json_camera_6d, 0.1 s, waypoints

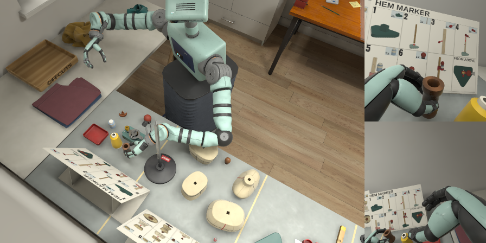R -383 -266 1186, 45 89 12, -83 46 -33, 49, tips 13 9 104, 18 71 105, 3 70 105. L -270 135 1285, -80 9 59, 29 -80 52, 23, tips 13 -21 104, 17 -57 105, 3 -56 105. Base. Camera 1263, 3 -53 -85
{"right": {"position": [-0.383, -0.266, 1.186], "rotation": [0.345, -0.045, -0.938, -0.826, 0.460, -0.326], "gripper": 0.049, "thumb": [0.013, 0.009, 0.104], "index": [0.018, 0.071, 0.105], "middle": [0.003, 0.070, 0.105]}, "left": {"position": [-0.270, 0.135, 1.285], "rotation": [-0.518, -0.589, -0.620, 0.293, -0.803, 0.519], "gripper": 0.023, "thumb": [0.013, -0.021, 0.104], "index": [0.017, -0.057, 0.105], "middle": [0.003, -0.056, 0.105]}, "base": [0.000, 0.000, 0.000]}

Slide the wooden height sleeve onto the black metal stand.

{"right": {"position": [-0.384, -0.267, 1.186], "rotation": [0.345, -0.045, -0.938, -0.826, 0.460, -0.326], "gripper": 0.050, "thumb": [0.013, 0.008, 0.104], "index": [0.018, 0.071, 0.105], "middle": [0.003, 0.070, 0.105]}, "left": {"position": [-0.289, 0.025, 1.196], "rotation": [-0.518, -0.590, -0.620, 0.295, -0.803, 0.517], "gripper": 0.009, "thumb": [0.015, -0.041, 0.098], "index": [0.017, -0.044, 0.101], "middle": [0.003, -0.049, 0.103]}, "base": [0.000, 0.000, 0.000]}
